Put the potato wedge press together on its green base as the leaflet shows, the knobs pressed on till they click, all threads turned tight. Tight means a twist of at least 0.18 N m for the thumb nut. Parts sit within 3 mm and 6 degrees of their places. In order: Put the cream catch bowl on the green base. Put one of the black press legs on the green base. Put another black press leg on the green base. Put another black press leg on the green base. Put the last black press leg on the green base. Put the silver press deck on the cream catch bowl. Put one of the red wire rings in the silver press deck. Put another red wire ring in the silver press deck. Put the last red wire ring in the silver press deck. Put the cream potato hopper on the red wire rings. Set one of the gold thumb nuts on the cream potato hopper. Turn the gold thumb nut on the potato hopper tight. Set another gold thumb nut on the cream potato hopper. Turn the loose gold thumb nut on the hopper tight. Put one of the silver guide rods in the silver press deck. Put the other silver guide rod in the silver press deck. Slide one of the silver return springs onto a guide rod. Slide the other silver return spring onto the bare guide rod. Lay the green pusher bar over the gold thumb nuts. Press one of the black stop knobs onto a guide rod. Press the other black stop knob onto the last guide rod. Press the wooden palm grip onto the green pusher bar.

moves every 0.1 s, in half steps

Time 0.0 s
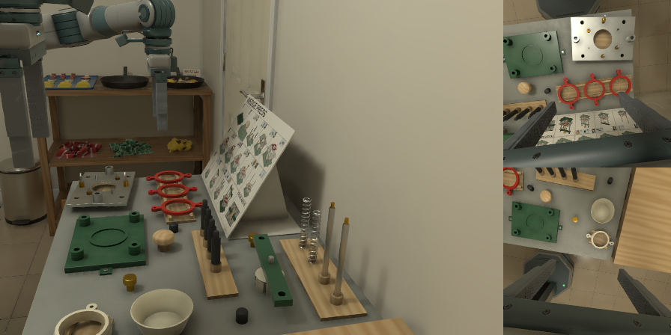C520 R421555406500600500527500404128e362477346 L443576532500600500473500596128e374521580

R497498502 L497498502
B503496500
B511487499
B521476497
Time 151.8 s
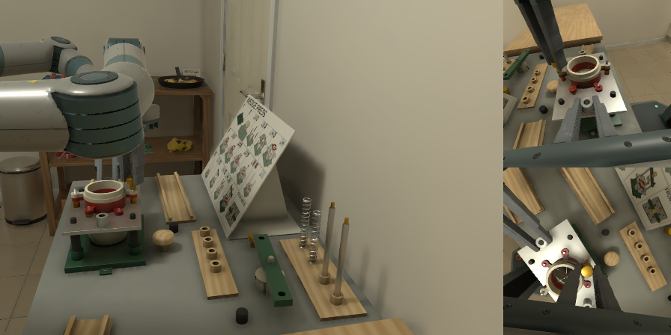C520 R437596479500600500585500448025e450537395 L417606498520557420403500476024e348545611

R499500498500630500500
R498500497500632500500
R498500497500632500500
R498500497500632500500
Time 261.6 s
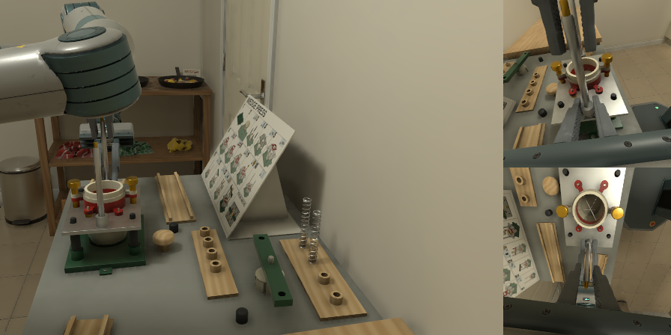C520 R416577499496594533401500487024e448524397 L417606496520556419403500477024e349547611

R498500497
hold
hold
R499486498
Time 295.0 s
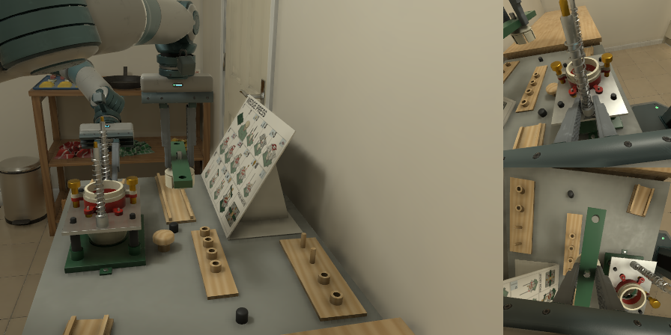C520 R466578458501600500402501479031e442507376 L417606496520556419403500477024e348547611

R367430550499496503500e483446536
R365432551e482444541
R364438553501496502500e480444548
R365446551e479446554
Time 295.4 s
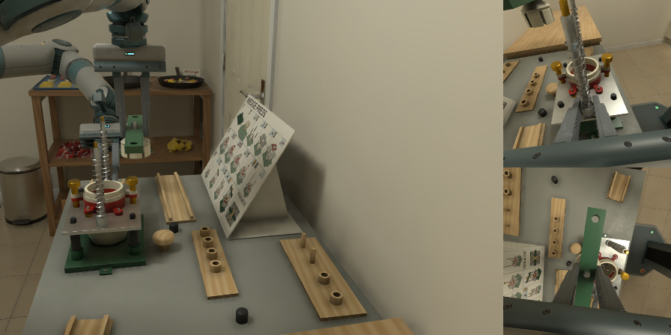C520 R440565468501600500403501477031e439497382 L417606496520556419403500477024e348547611

R370458548501496502500e480454555
R397482537
R428504526
R462512512
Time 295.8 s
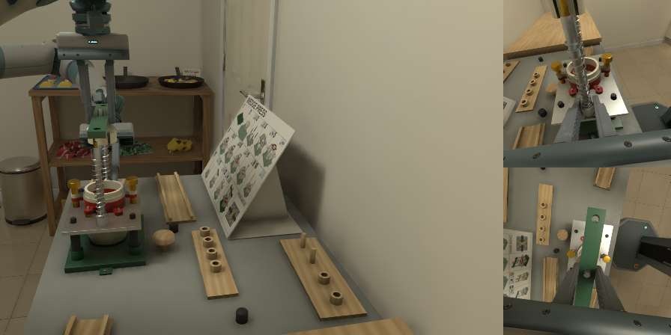C520 R423563475501600500403501476031e436490390 L417606496520556419403500477024e349547611

R483506504
hold
hold
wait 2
R499500498
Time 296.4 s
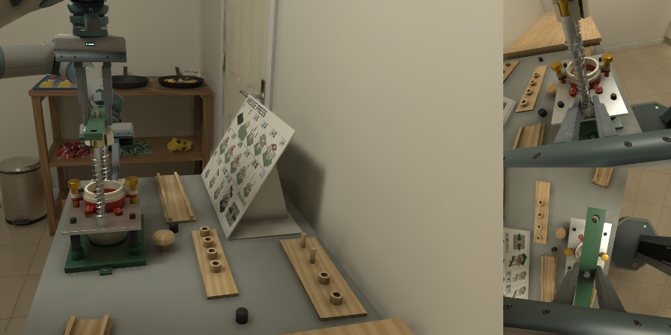C520 R422563475500600500403500476031e436490392 L417606496520556419403500477024e349547611

R499502498499500498500
R499506498
R498508497
R498510497
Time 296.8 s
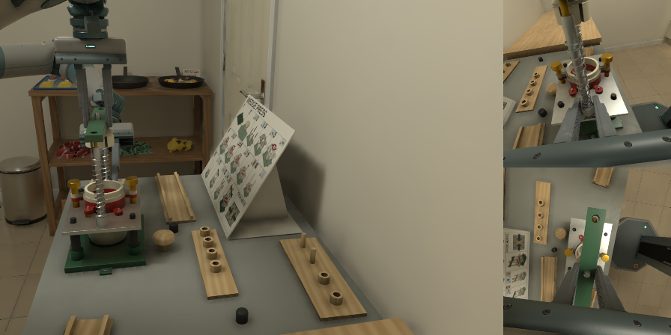C520 R422565475501600499403500476031e436491392 L417606496520556419403500477024e349547611

R498510497
R499508498
R499508498
R499508498
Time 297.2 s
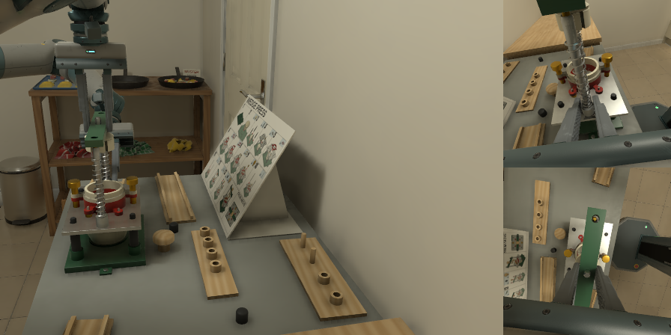C520 R422567475501600499403500476031e437492393 L417606496520556419403500477024e349547611

R498508497
R498508497
R498510497
R501510497
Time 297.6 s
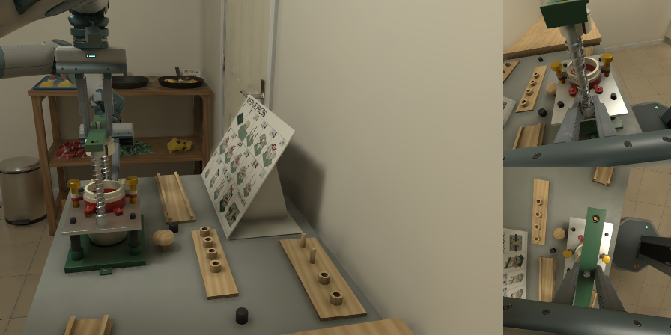C520 R422569475501600499403500476031e437493393 L417606496520556419403500477024e349547611

R499510498
R499508498
R498508497
R498508497
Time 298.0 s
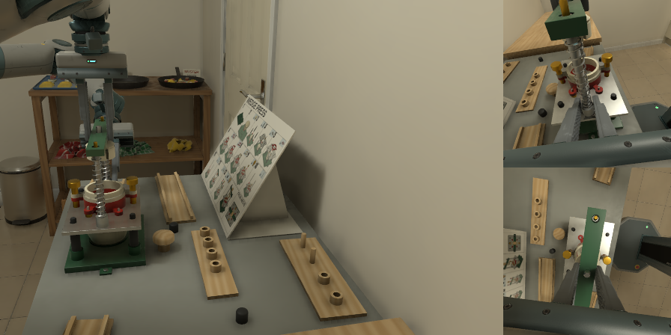C520 R422571475501600499403500476031e438494393 L417606496520556419403500477024e349547611

R498508497
hold
hold
R499498498
hold
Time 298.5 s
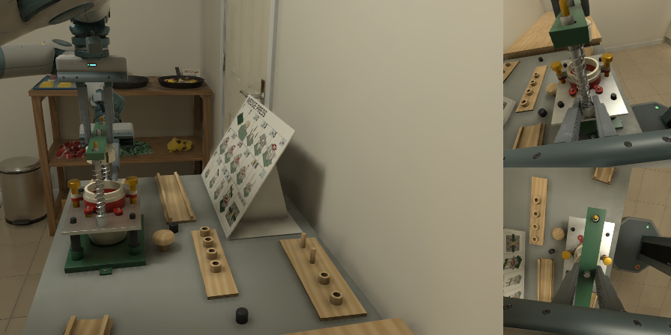C520 R422573475501600499403500476031e438495393 L417606496520556419403500477024e349547611

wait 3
R499496496
R498496494
hold
hold
